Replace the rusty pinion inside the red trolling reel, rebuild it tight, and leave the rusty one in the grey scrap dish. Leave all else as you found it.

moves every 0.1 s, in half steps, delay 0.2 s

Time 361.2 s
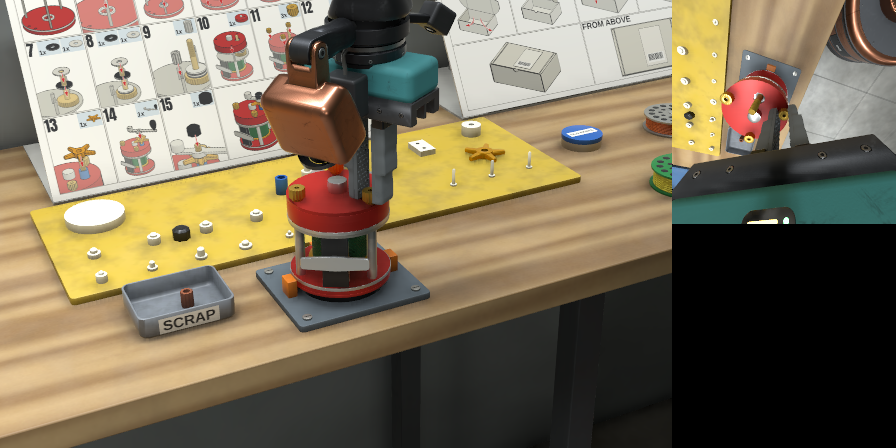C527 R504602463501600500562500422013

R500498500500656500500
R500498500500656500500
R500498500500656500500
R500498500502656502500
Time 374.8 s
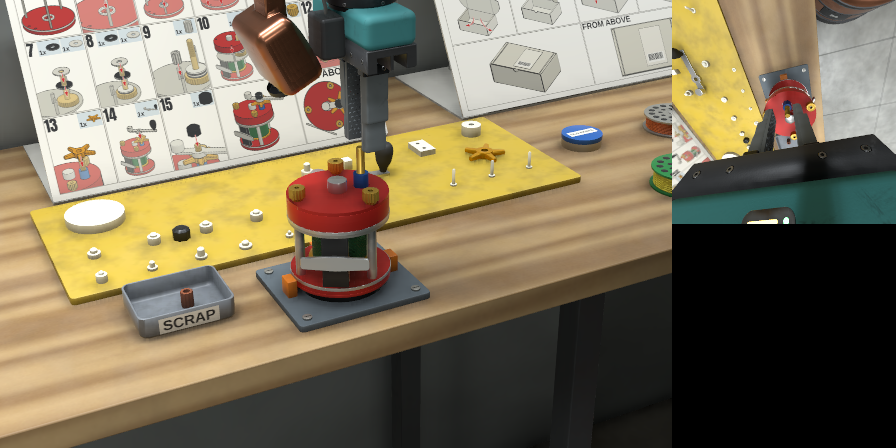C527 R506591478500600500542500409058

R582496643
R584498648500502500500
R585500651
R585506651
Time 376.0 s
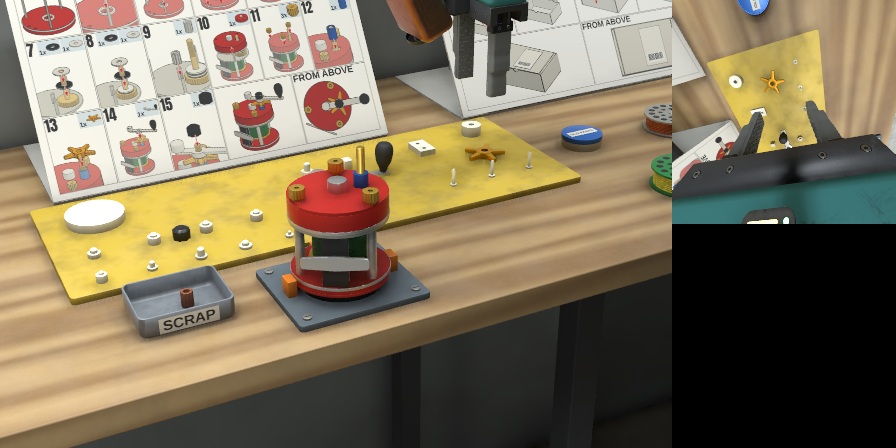C527 R538610538500600500540500408060

R507570510
R504540502
hold
hold
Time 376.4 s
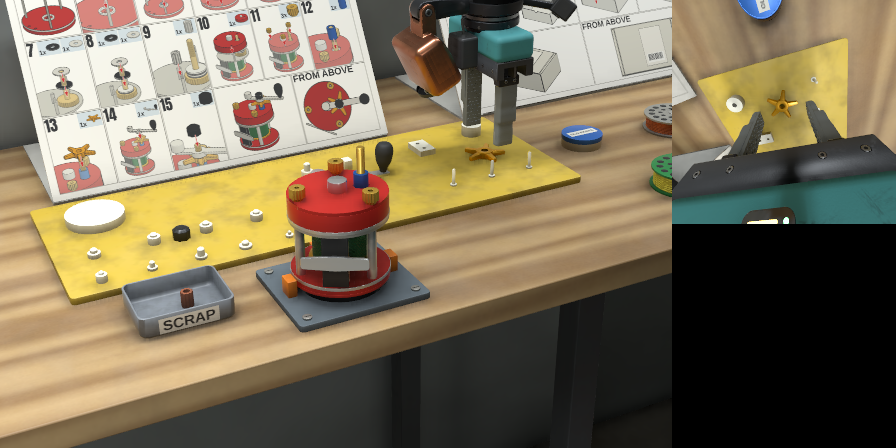C527 R539621540500600500540500408060

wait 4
R501498498
R499498497
hold
hold
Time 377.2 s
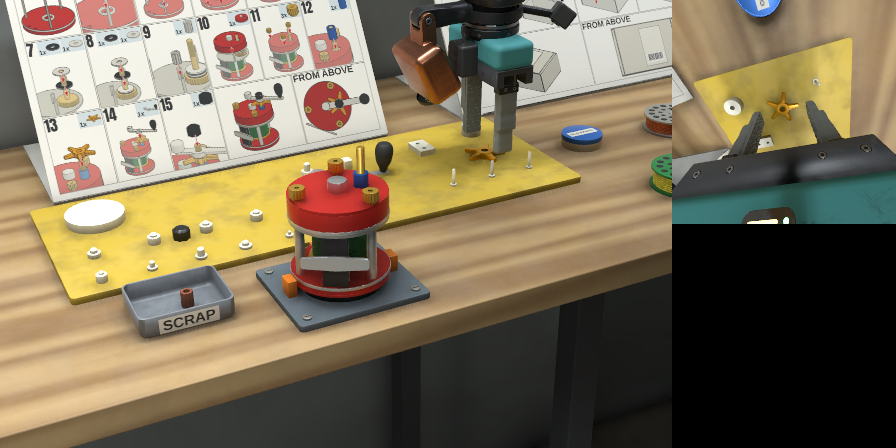C527 R539622540500600500540500408060

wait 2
R503502499500498500500
R503508499500496500500
R503516499
R501520498
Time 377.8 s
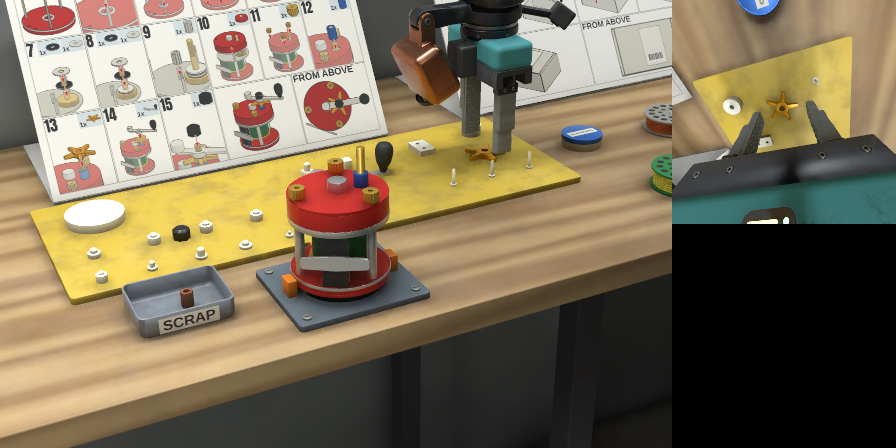C527 R539622540500600500540500409060

R501520498
R501518498
hold
R500506500
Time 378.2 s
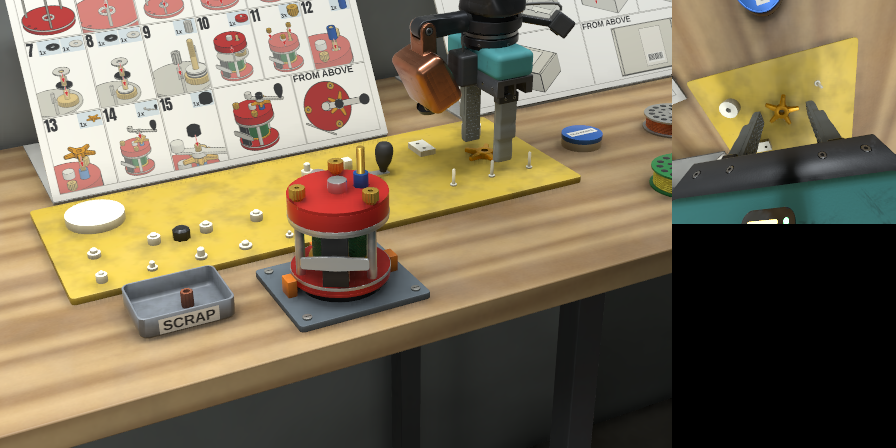C527 R539626540500600500542500409060

hold
R500498500499500502476
hold
hold
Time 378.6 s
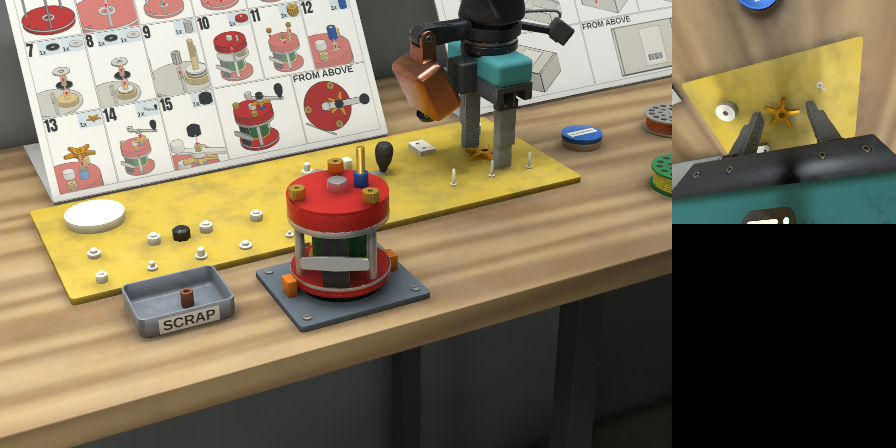C527 R539627540500600500542500409060

R501498498500500500500
hold
hold
R501476498
R502452496500498500500
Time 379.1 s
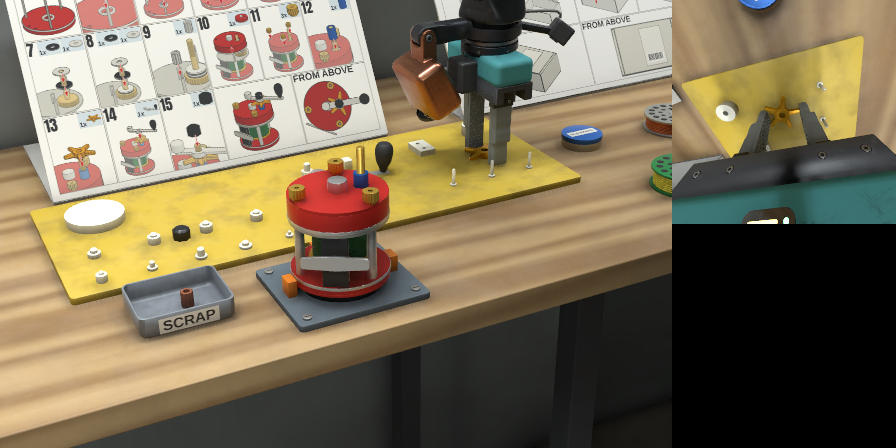C527 R539627540500600500542500409041

R499418493500486500500
R495394487500468500500
R486374473500442500500
R476362456500418500500
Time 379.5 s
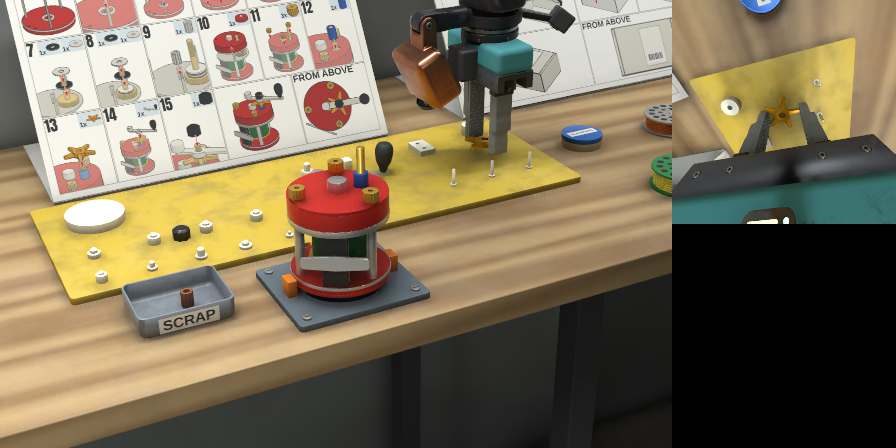C527 R539619539500600500545500410041

R464368430500402500500
R453380408500396500500
R442404390500394500500
R434428375500392500500
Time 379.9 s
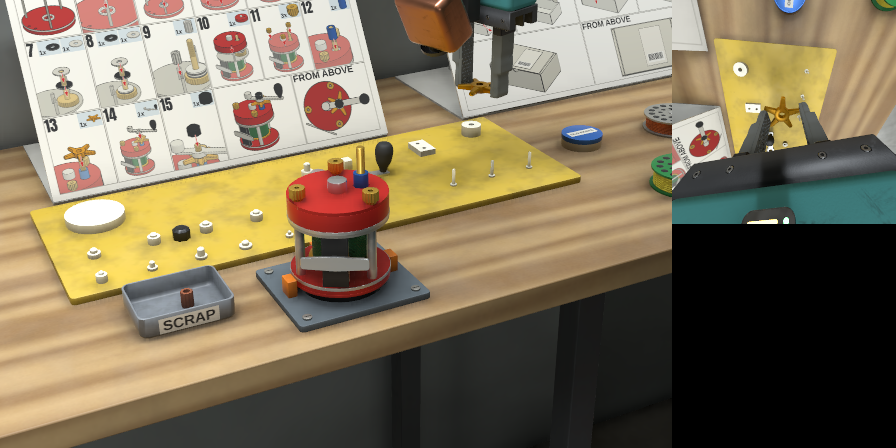C527 R535600532500600500577500436041

R428452366497390499500
R426470358498390501500
R425484357498392500500
R423494355498392500500
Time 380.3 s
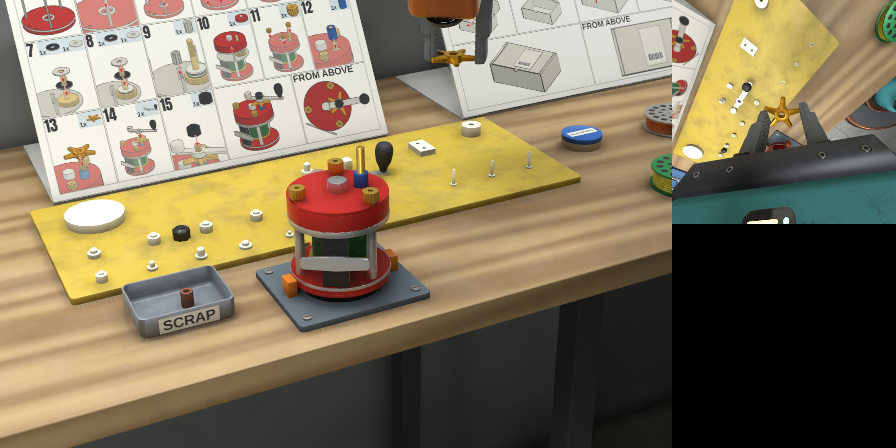C527 R525588514500600500599500489041

R423498355498392500500
R423500356498392500500
R429502364499398502500
R436506378499408502500
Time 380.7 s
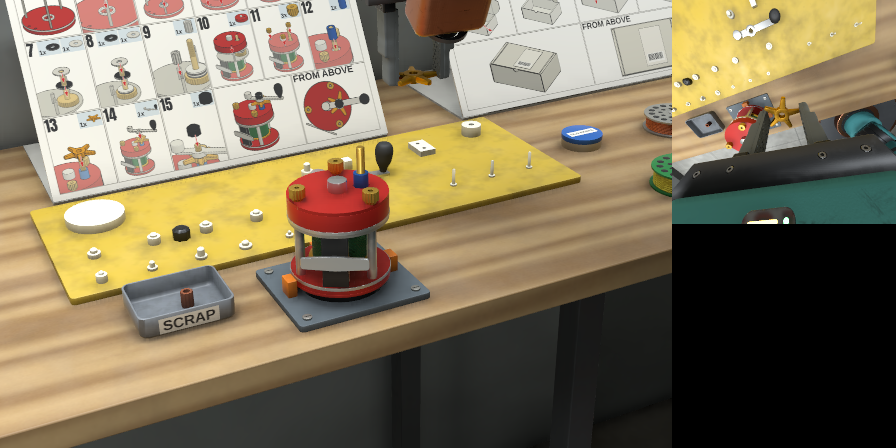C527 R513587492501600500589499545041

R454518411499432502500
R471530444499454501500
R487528474
hold
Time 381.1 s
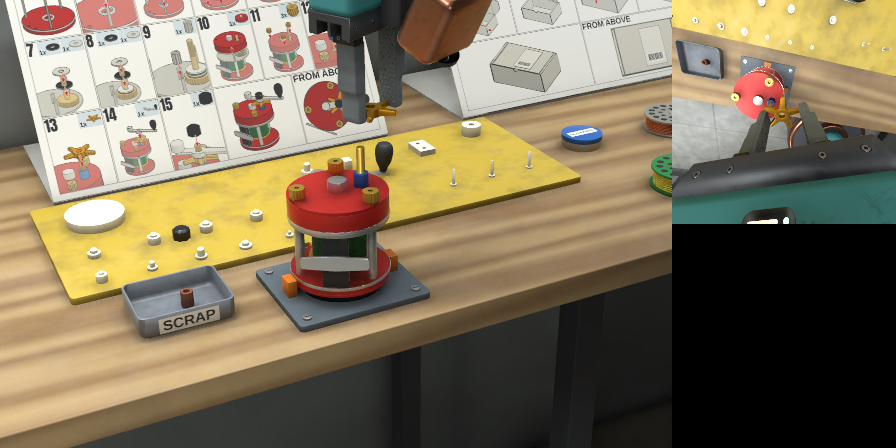C527 R503589474500600500559499580041

hold
hold
hold
hold
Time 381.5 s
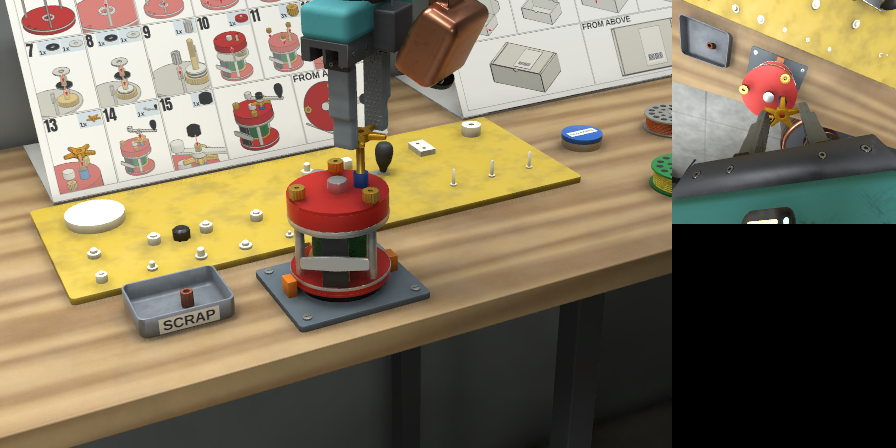C527 R502592472500600500554500584041

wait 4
R503500501
R506504501
R506508501
R504508500
R503508501
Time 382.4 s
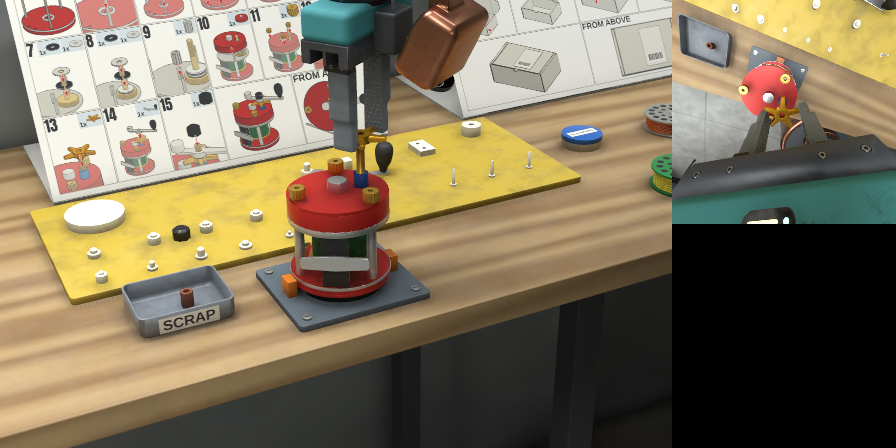C527 R502593472500600500554500584041

R502510499
R503512501
R503514501
R503514501
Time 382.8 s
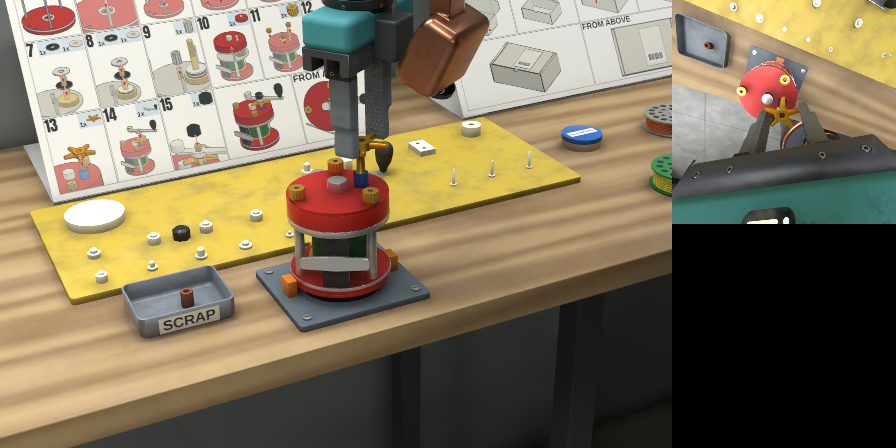C527 R502594472500600500554500584041

R503514501
R502512499
R502510499
R503508498
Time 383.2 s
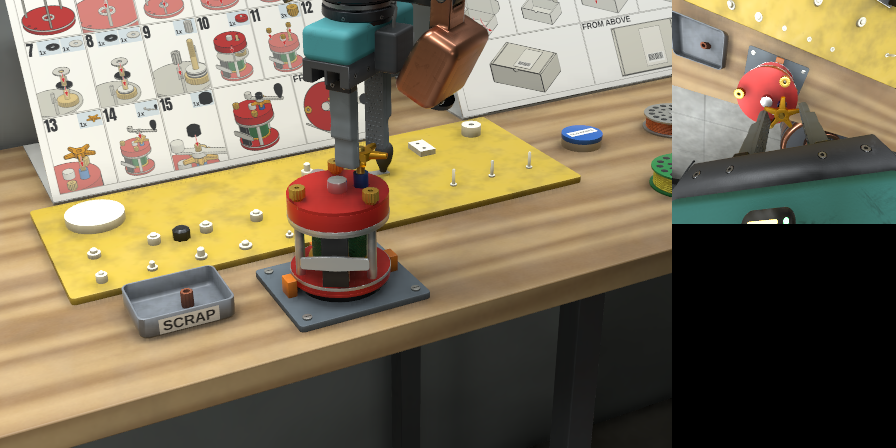C527 R502597472500600500554500584041

R504506500
R504504500
R503502501
hold
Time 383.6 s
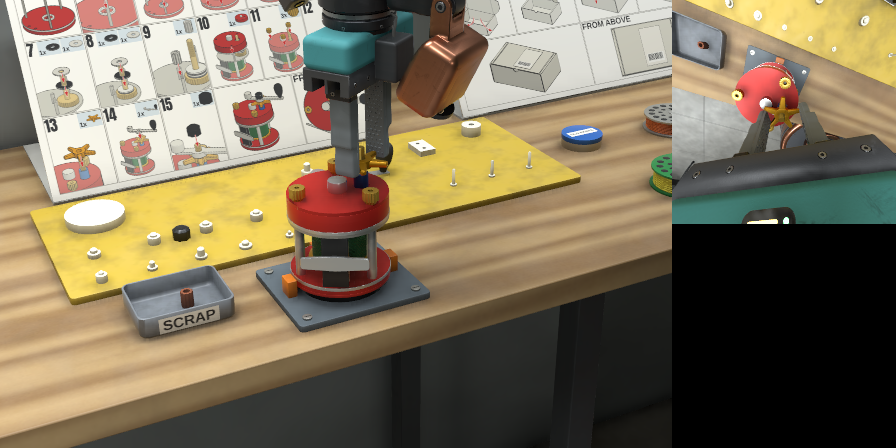C527 R502599472500600500554500584041

hold
R504500500500546500500
R505500497500592500500
R505500497500630500500
R504500496500646500500
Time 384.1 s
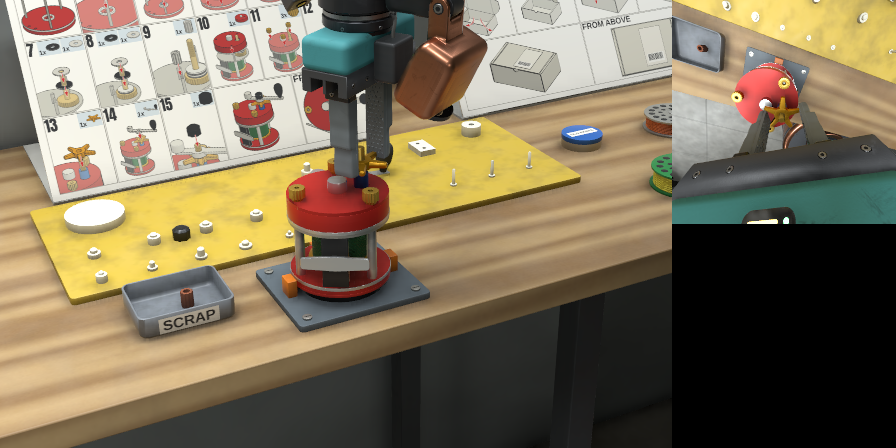C527 R503599472500600500573500568041

R505500496500650500500
R504500497500650500500
R503500497498650499500
R502500496498650500500
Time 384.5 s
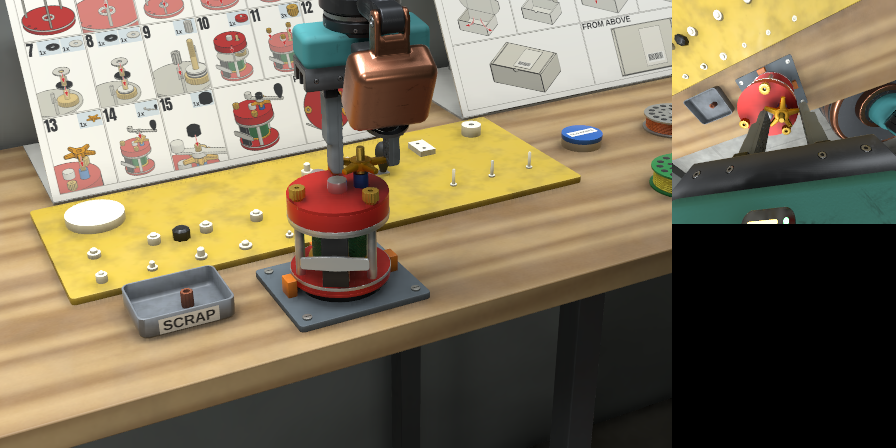C527 R503599472500600500600500506041

R502500498500652500500
R501500497500652500500
R501500497500652500500
R501500499500652500500
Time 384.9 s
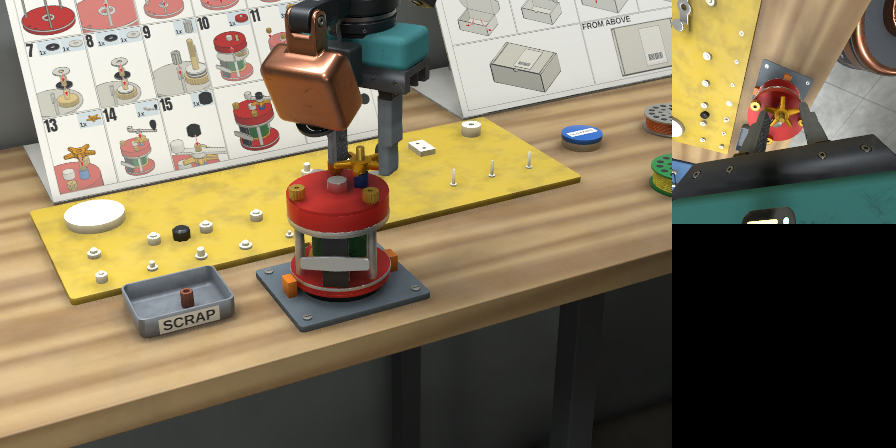C527 R502599471500600500574500433041

R501500498500652500500
R500500500500652500500
R500500500500652500500
R502500500500654500500
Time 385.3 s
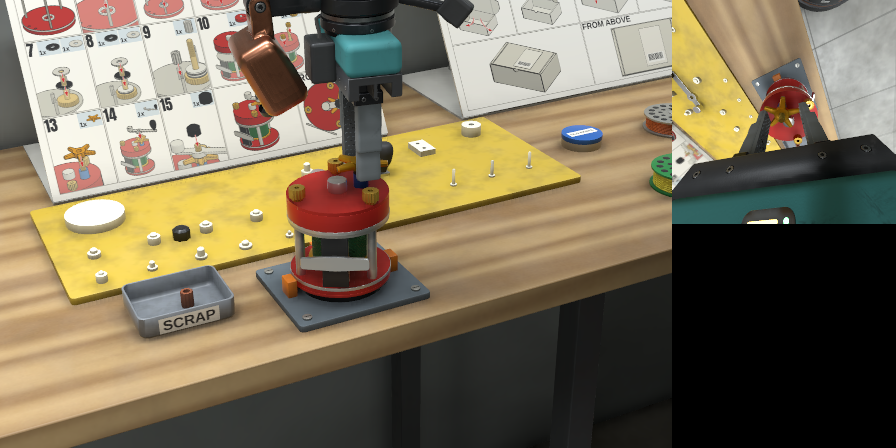C527 R502599471500600500504500400041

R502500502500656500500
R503500501500658500500
R502500503500658500500
R503500503500658500500
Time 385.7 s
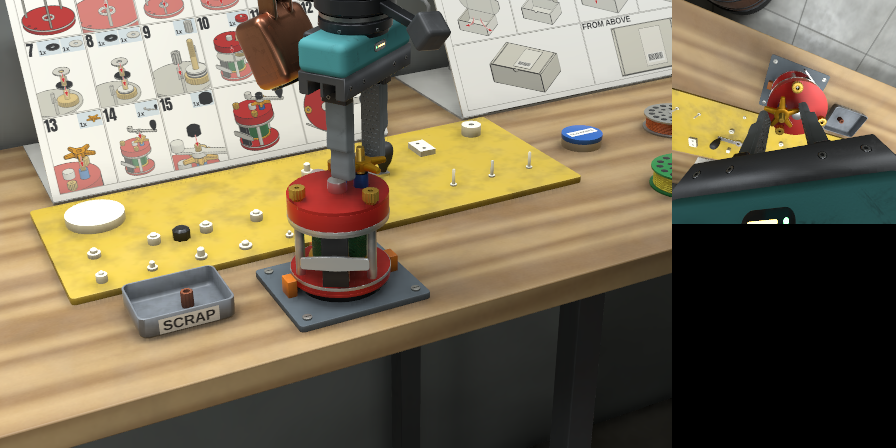C527 R501599471500600500423500436041

R503500502500658500500
R504500501500660500500
R506500503500660500500
R506500502500660500500
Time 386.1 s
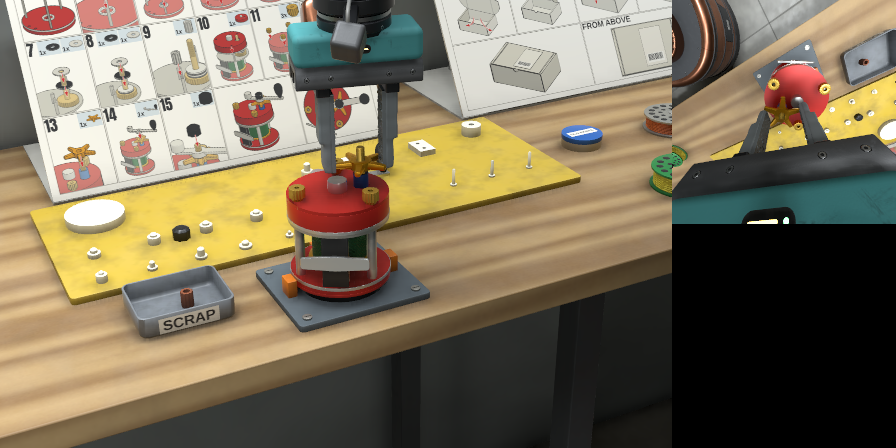C527 R501599472500600500401500515041

R507500502500638500500
R505500502500594500500
R504500499500550500519
hold
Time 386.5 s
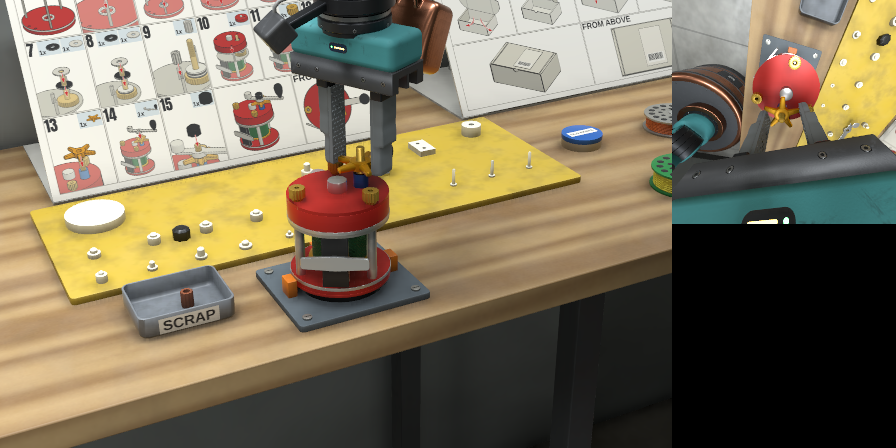C527 R502599472500600500430500571041

hold
R503498500
R503498500500480500500
R501498498500436500500
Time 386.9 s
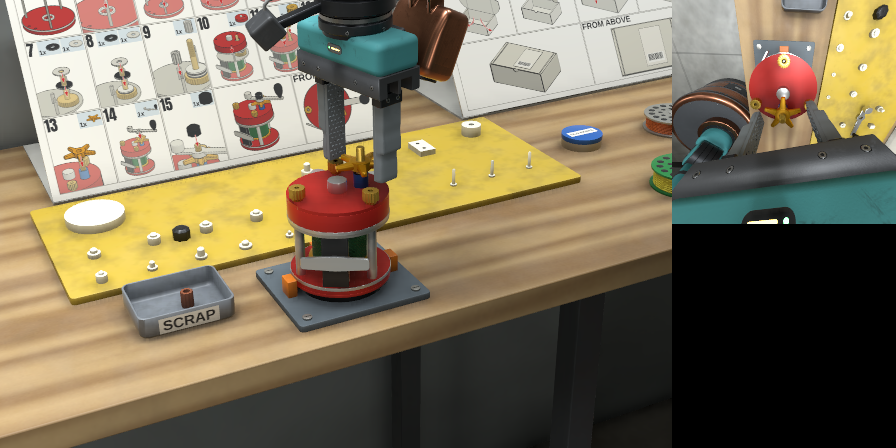C527 R502599472500600500436500577060

R501496498500392500500
R500496497500360500500
R500496497500348500500
R503498496500344500500
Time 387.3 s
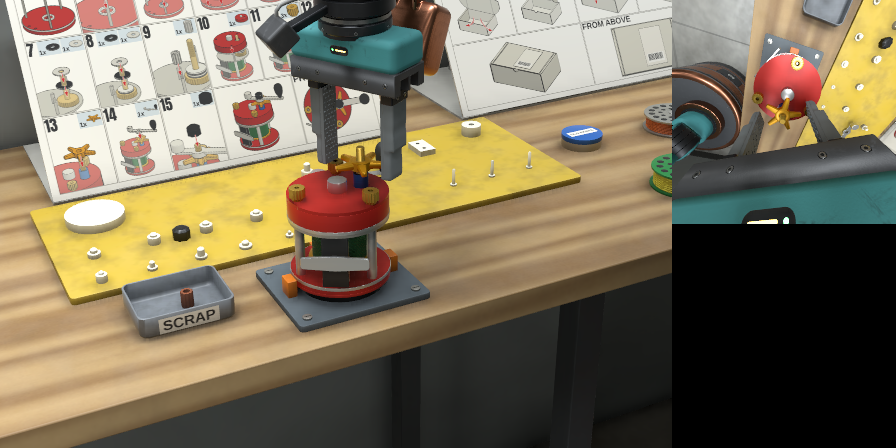C527 R501599472500600500406500533060

R503498497498344500500
R504496496498342500500
R505496497500342502500
R505496498499342502500
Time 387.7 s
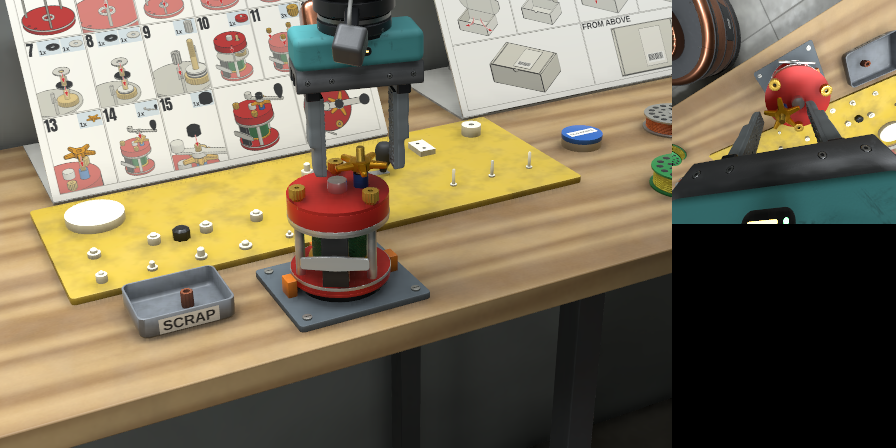C527 R502599472500600500412500452060

R507498497499344502500
R504498499500346500500
R504498500500348500500
R504496501500350500500
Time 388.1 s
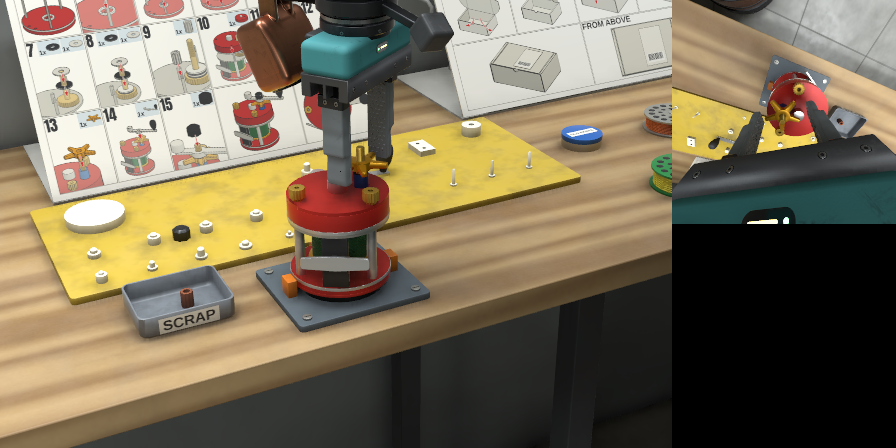C527 R502599471500600500476500403060

R506496499500350500500
R506496500500350500500
R506496502498350499500
R505498503498350499500
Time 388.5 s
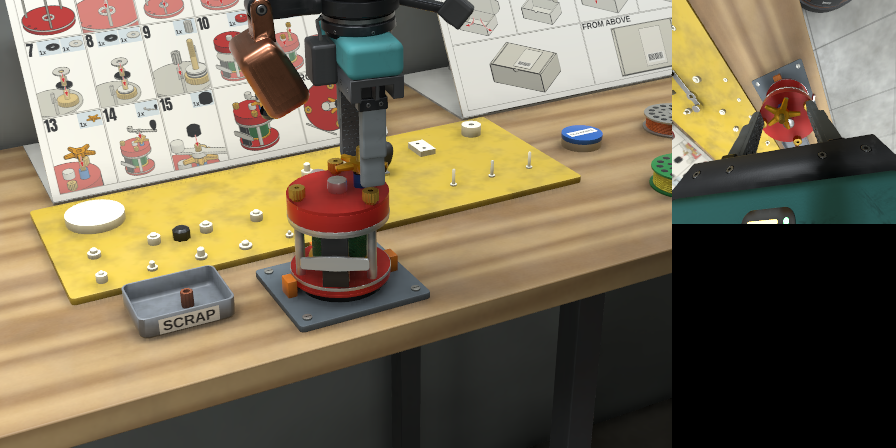C527 R502599471500600500544500410060

R505498504498350499500
R503498503500350500500
R504496502500350500500
R503496503500350500500
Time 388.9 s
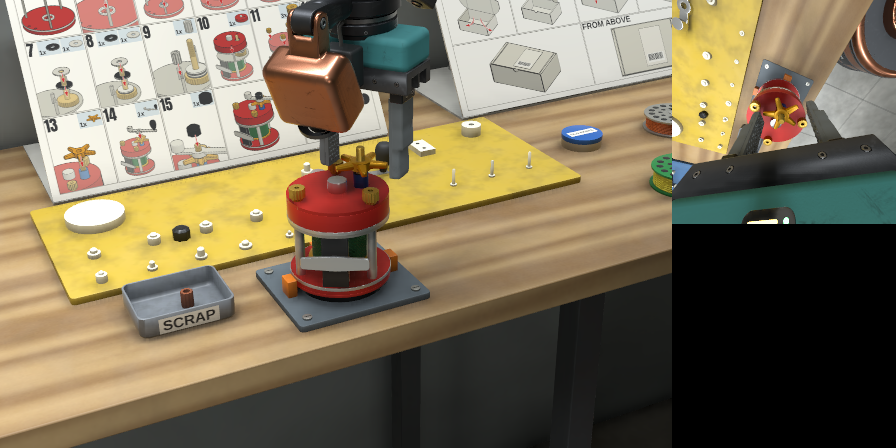C527 R503599472500600500595500469060

R502496504500350500500
R502498504498348500500
R499498502498350499500
R501498503500382500500
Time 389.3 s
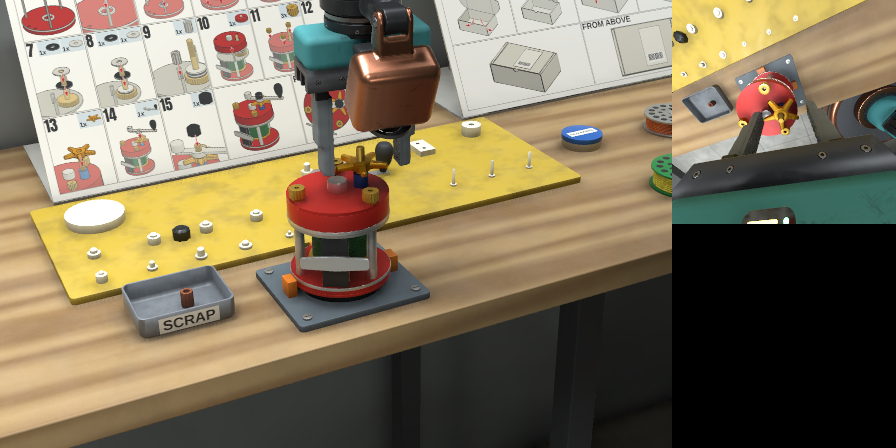C527 R503599472500600500583500555060

R502498501500428500476
hold
R502496499500488500500
hold
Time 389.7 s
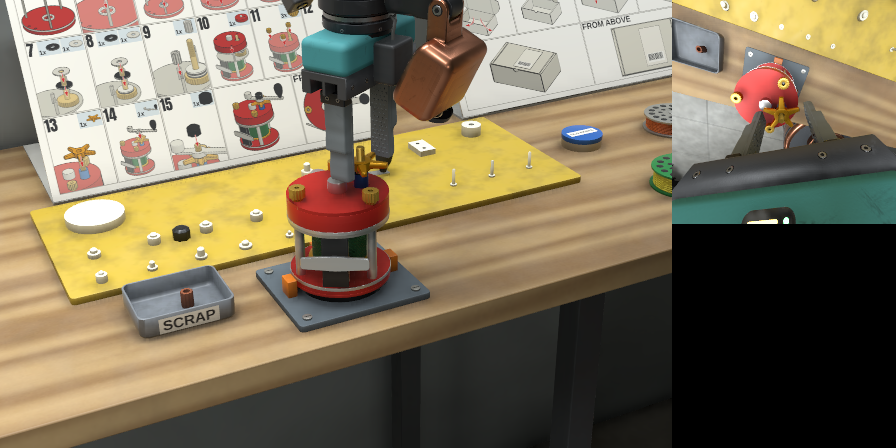C527 R502599472500600500554500584042

R503496501500502500500
R504496500500538500500
R503496498500584500500
R503496498500622500500
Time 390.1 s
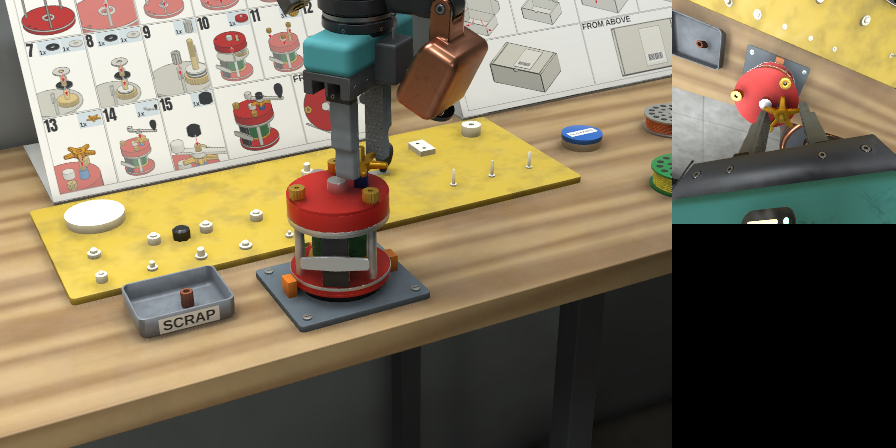C527 R502599472500600500556500583041

R505496496500642500500
R504498498500648500500
R504498497500650500500
R503498497500650500500
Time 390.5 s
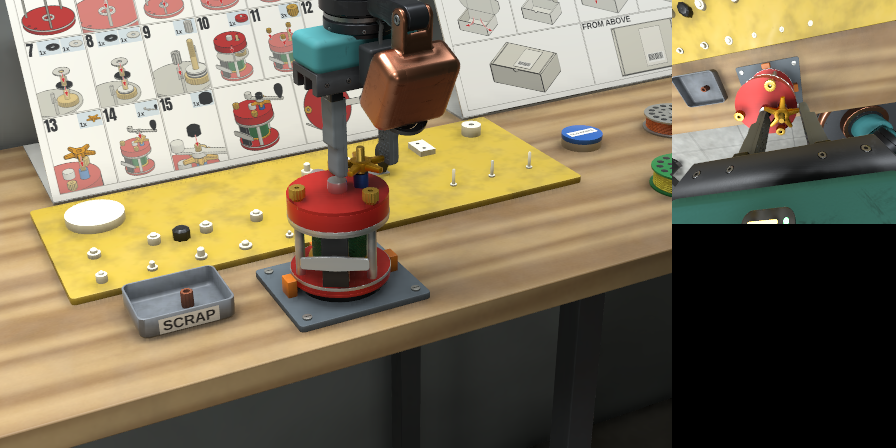C527 R503599472500600500598500520041

R502496496500650500500
R502496498500650500500
R501496497500650500500
R502498499500650500500
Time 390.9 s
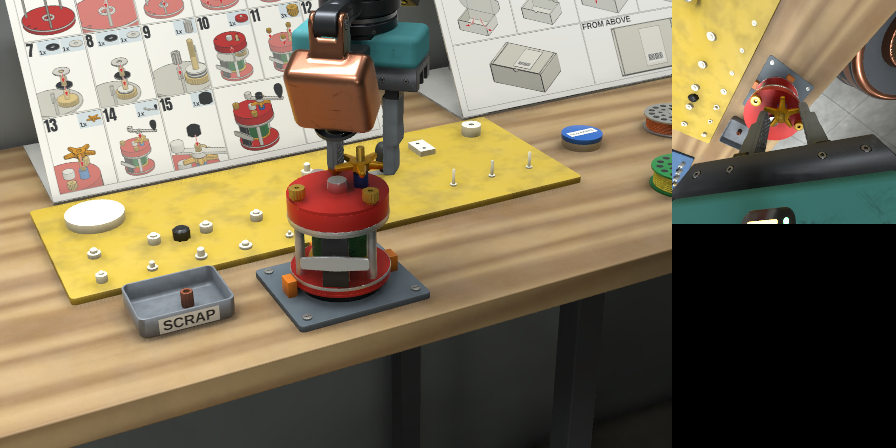C527 R502599471500600500588500452041

R502498499500650500500
R501498498500650500500
R502496501500650500500
R502496501500650500500
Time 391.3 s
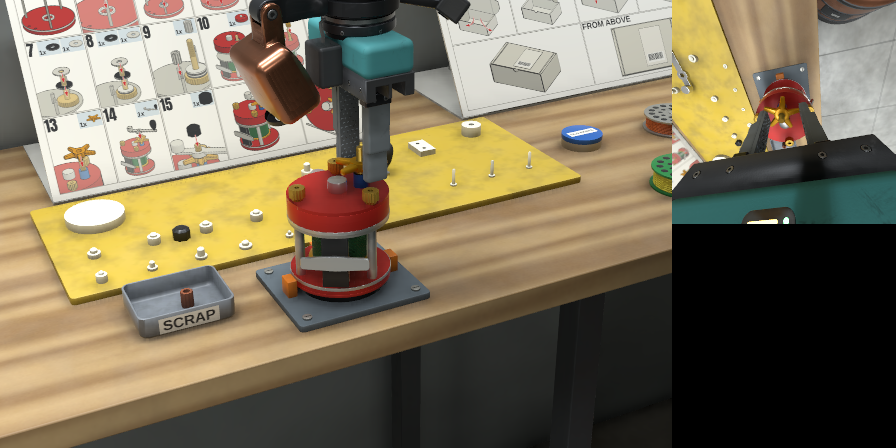C527 R502599471500600500527500404041

R502496500500652500500
R502496502500654500500
R503498501500656500500
R503498501500658500500
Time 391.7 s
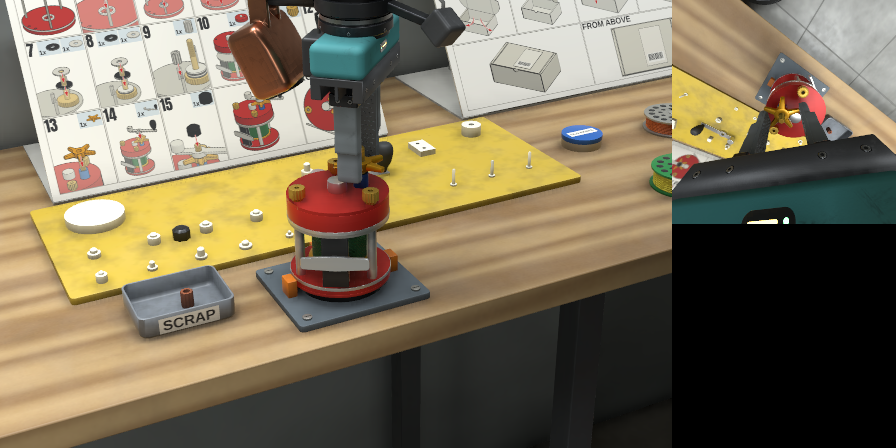C527 R501599471500600500449500414041

R504496502500658500500
R503496502500658500500
R504496502500658500500
R505496503500658500500
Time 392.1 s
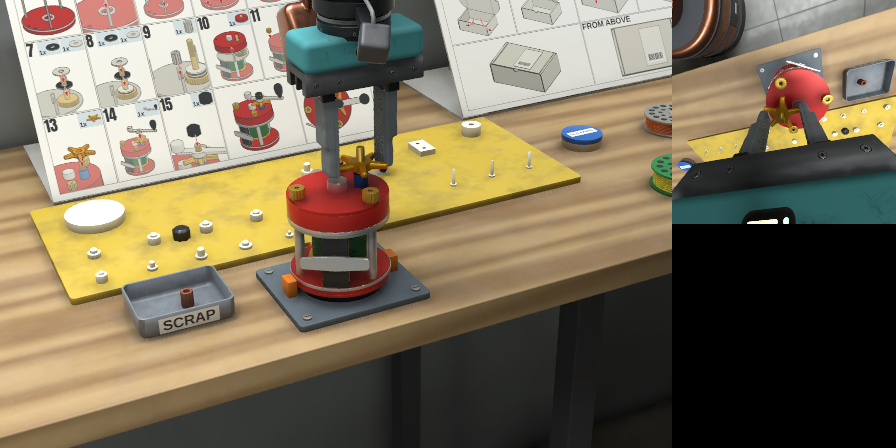C527 R501599472500600501400500490041

R506498502500658500500
R506498501500644500500
R504496500500602500500
hold
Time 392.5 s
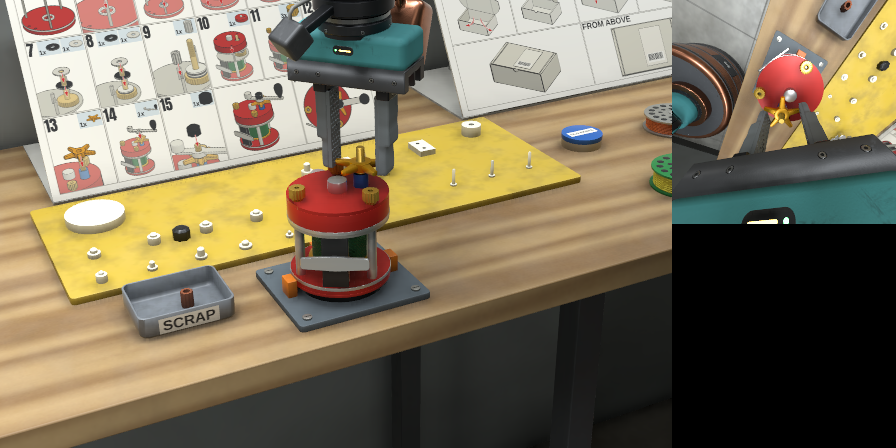C527 R501599472500600500419500559041

hold
hold
hold
hold
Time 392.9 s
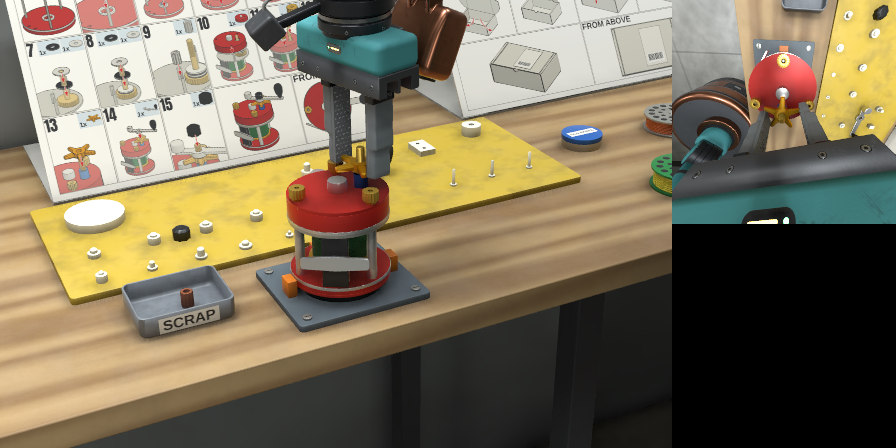C527 R502599473501600500436500577041

R504496498499500502519
hold
R503498500
hold
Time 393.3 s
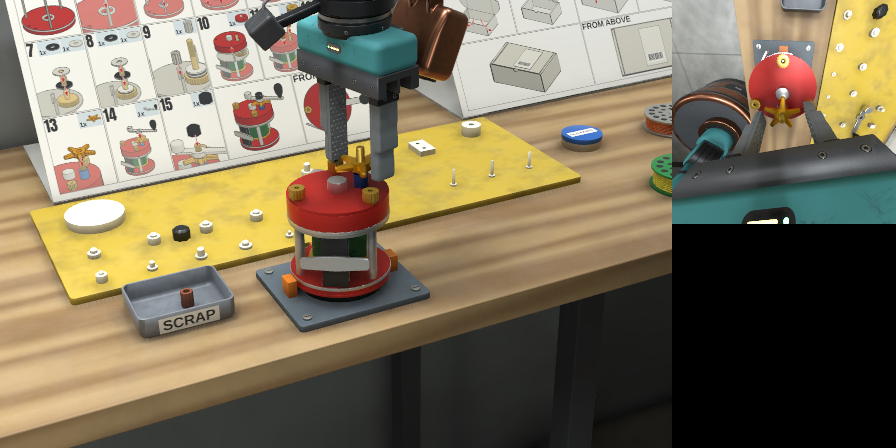C527 R502599472500600500436500577060

R502498501500486500500
R501498498500444500500
R501496498500398500500
R501498496500366500500
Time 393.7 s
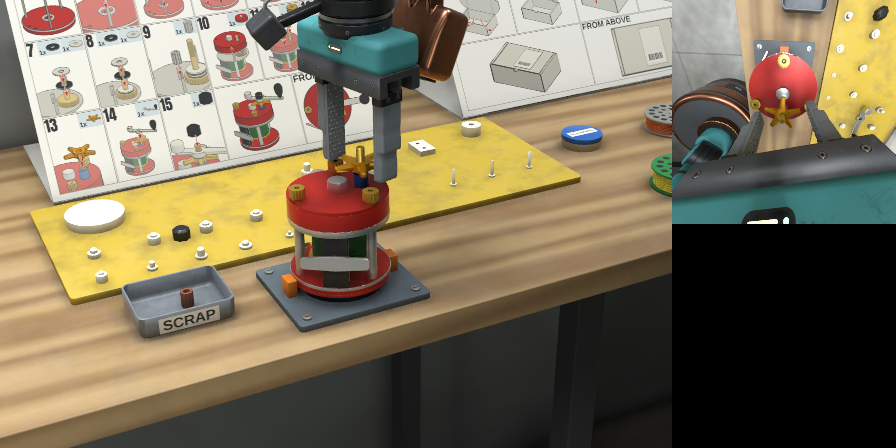C527 R502599472500600500431500572060

R502498496500350500500
R503498496501346502500
R503498495501342502500
R504496496500342502500
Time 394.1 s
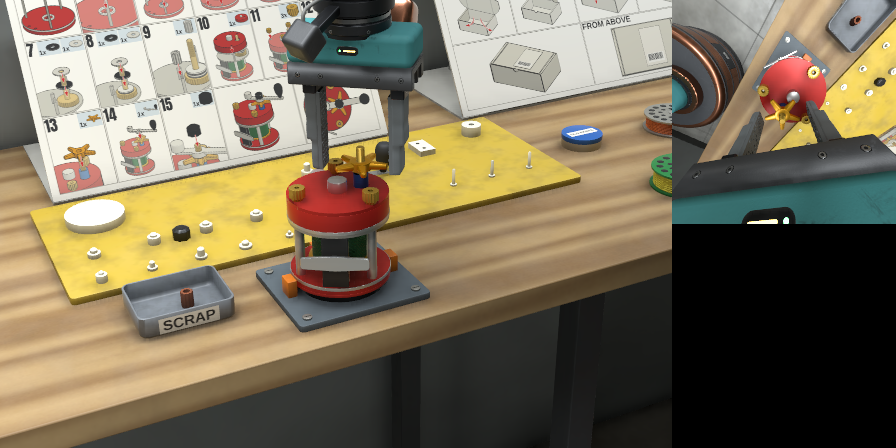C527 R501599472501600500400500507060

R505496497500342500500
R505496498500344500500
R506498499500344500500
R504498499500346500500
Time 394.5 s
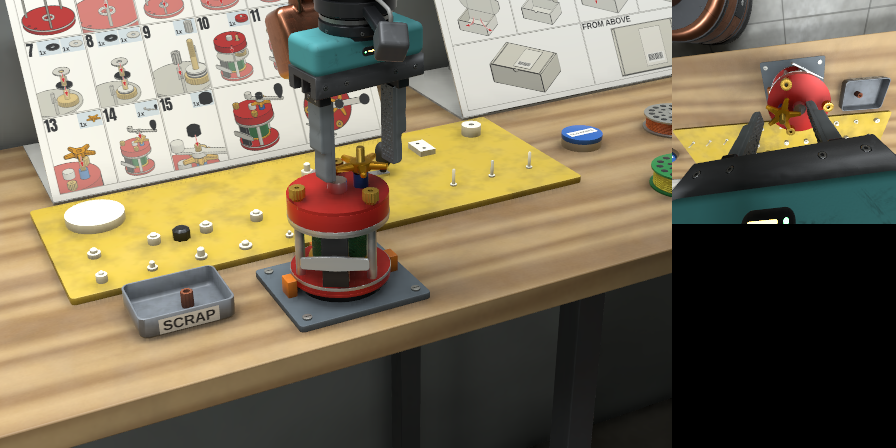C527 R502599471500600500428500430060

R504498499498348501500
R504496500498348501500
R506496501498350500500
R506496500500350500500
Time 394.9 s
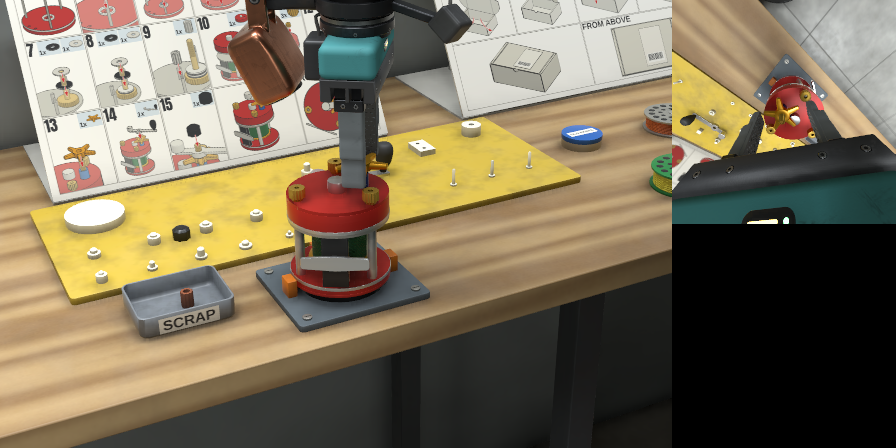C527 R502599471500600500512500401060

R506498501500350500500
R505498502500350500500
R505498503500350500500
R503498503500350500500
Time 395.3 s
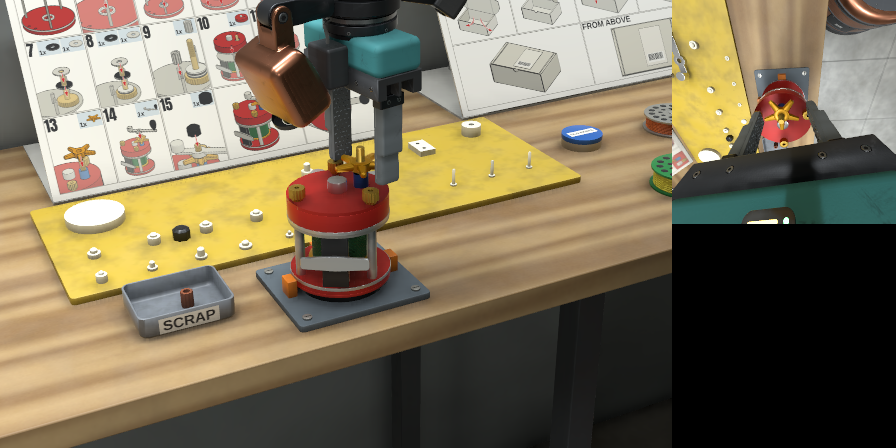C527 R503599471500600500573500431060

R504498502500350500500
R503498503500350500500
R503498504500350500500
R502496504500350500500
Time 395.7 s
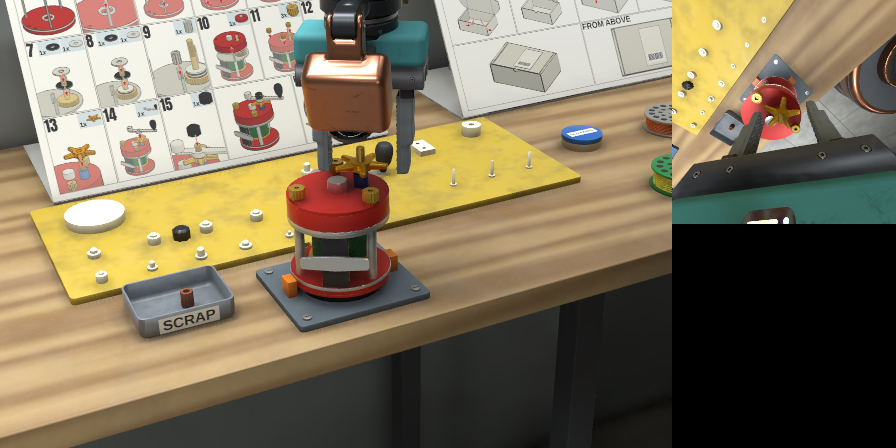C527 R503599472500600500599500514060

R500496502500348500500
R499496502500374500500
R500498500500418500476
hold
